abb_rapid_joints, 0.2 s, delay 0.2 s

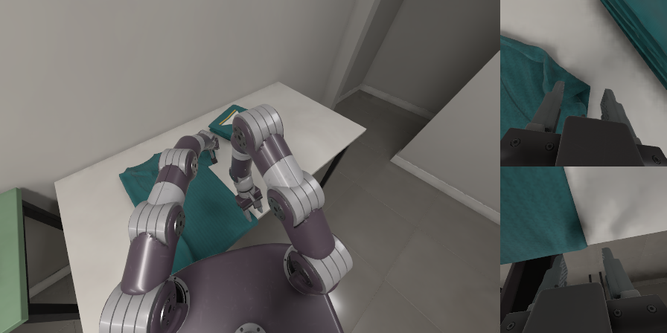R joints -20 46 1 121 -3 34 -2, 310 -106 844, -34 -16 -92, 43 -90 0, 50. L joints -16 71 6 49 -23 22 33, 722 33 857, 57 -1 -82, -3 -100 0, 53. Torso joints 693. Base. Camera 17 -18 1562, 60 -14 -79, -23 -97 0
T_ROB_R: MoveAbsJ [-20.2,46.3,0.8,120.7,-3.3,34.3,-1.9], vmax, fine, tool0;
T_ROB_R: g_MoveTo 50.2;
T_ROB_L: MoveAbsJ [-16.0,71.0,5.6,48.9,-22.7,21.9,33.1], vmax, fine, tool0;
T_ROB_L: g_MoveTo 52.9;
Set_torso [693.0];
Set_base [0.0,0.0,0.0];

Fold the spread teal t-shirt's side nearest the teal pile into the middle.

T_ROB_R: MoveAbsJ [-20.6,48.4,1.7,119.5,-3.1,32.7,-1.7], vmax, fine, tool0;
T_ROB_L: MoveAbsJ [-15.8,75.2,4.6,45.1,-22.5,21.9,32.6], vmax, fine, tool0;
